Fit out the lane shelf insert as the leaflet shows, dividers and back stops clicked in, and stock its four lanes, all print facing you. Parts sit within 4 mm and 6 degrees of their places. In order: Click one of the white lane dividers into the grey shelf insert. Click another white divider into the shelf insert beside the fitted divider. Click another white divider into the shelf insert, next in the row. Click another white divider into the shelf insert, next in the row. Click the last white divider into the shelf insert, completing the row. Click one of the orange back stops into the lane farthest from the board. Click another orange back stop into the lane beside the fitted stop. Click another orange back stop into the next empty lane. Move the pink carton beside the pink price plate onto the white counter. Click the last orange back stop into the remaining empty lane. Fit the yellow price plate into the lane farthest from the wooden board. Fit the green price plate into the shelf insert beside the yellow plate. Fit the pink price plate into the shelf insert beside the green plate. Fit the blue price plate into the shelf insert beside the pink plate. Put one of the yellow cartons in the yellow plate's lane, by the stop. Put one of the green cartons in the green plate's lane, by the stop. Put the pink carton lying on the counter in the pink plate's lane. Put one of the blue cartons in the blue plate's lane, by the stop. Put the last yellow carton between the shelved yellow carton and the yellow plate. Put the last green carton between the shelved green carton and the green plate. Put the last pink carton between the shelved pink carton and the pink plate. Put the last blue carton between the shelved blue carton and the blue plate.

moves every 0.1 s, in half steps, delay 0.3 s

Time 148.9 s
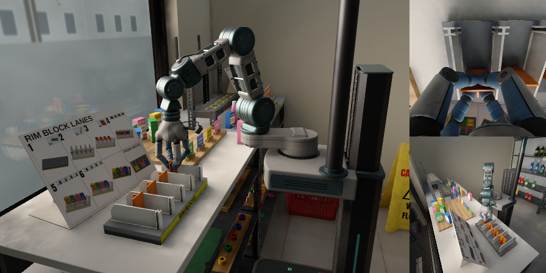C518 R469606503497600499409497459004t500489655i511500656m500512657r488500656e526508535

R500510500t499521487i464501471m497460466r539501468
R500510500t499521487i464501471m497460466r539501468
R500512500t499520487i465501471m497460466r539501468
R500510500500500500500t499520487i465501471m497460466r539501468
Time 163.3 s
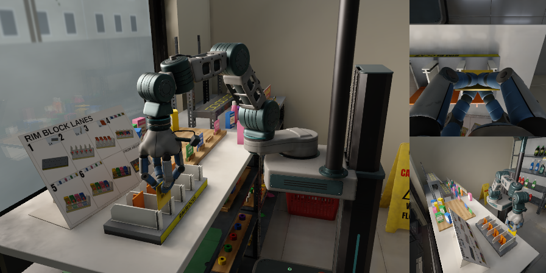C518 R469595442499600499410498457003t500489655i511500656m500511656r489500656e517520496

hold
R500510502
R500522502
R500534500
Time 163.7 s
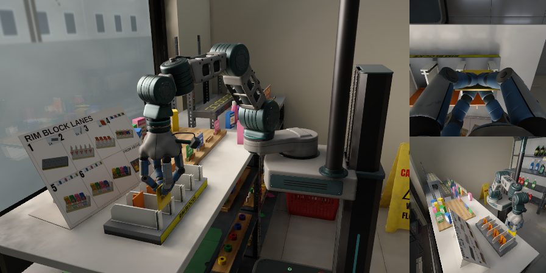C518 R469597442499600499410498457003t500489655i511500656m500511656r489500656e517520496

R500540500
R502540500
R500534500
R500524500
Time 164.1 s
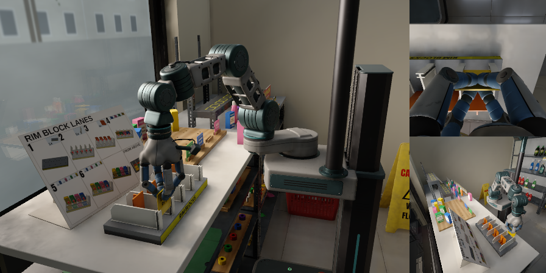C518 R469602442499600499410498457003t500489655i511500656m500511656r489500656e517521496

R500516502
hold
hold
Rt500516490i470499477m499470477r530499478
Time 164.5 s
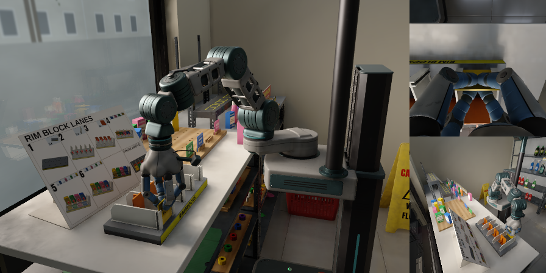C518 R469608442499600499409498457003t500489655i511500656m500511656r489500656e515522495

Rt500506497i489500494m500489494r511500494
R500500500t500499500i501500500m500501500r499500500
Rt500497500i503500500m500503500r497500500
Rt500495500i505500500m500505500r495500500
Rt500491501i509500500m500509500r491500500
Rt500490501i510500500m500510500r490500500
Rt500495501i506500501m500506501r494500501
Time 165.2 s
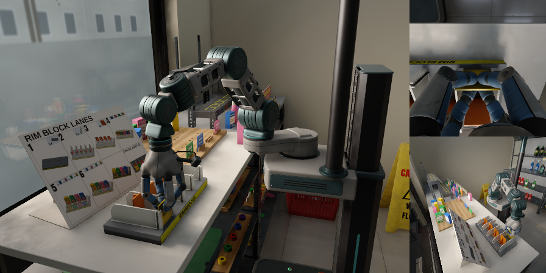C518 R469609442499600499410498457009t500486656i514500657m500514657r486500657e515522495

Ri502500501m500502501r498500501
hold
Rm500499500
hold
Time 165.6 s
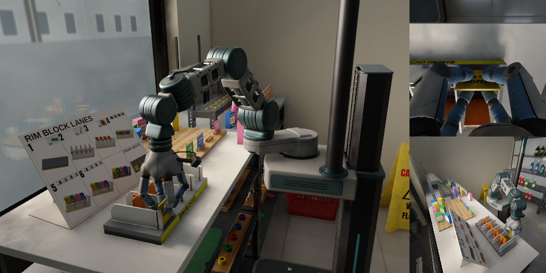C518 R469609442499600499410498457028t500477657i523500657m500523657r477500657e515522495

R500496500
R500484500
R502468502
R501450506
R501438514
